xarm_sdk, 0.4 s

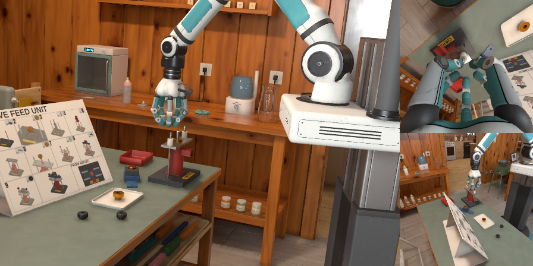R 516 -258 219, 0 -1 -100, 98 -19 0, 30, tips 0 -23 147, 21 -7 146, 13 19 146, -14 18 146, -22 -7 146. Camera 313 1421 565, 6 -97 -22, -99 -7 8
arm.set_servo_cartesian([516.0, -257.6, 219.1, 179.8, 0.3, 79.0])
arm.set_gripper_position(160)
arm.move_thumb(0.0, -23.0, 146.6)
arm.move_index(21.5, -7.3, 146.3)
arm.move_middle(13.4, 18.5, 146.0)
arm.move_ring(-13.6, 18.3, 146.1)
arm.move_little(-21.5, -7.3, 146.3)

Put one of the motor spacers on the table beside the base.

arm.set_servo_cartesian([505.6, -258.1, 187.2, 180.2, -0.1, 75.3])
arm.set_gripper_position(164)
arm.move_thumb(0.0, -23.3, 146.7)
arm.move_index(22.1, -7.7, 146.6)
arm.move_middle(14.0, 19.1, 146.2)
arm.move_ring(-14.1, 18.7, 146.4)
arm.move_little(-22.2, -7.6, 146.5)
